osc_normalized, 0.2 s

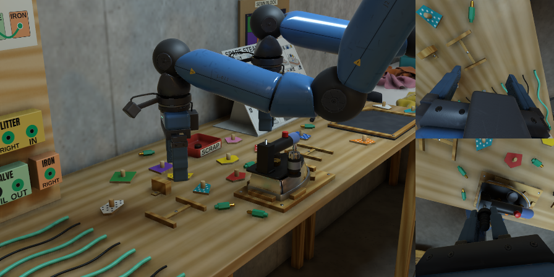R 454 214 192, 0 -1 -100, 60 -80 0, 25. L 488 442 142, 0 0 -100, -88 48 0, 94. Base. Camera -308 1007 536, 73 -60 -33, -64 -77 -2

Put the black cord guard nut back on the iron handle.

[0.001, -0.004, -0.024, 0.000, 0.000, 0.000, 0.67, 0.000, 0.000, 0.000, 0.000, 0.000, 0.000, -1.00, 0.000, 0.000, 0.000]
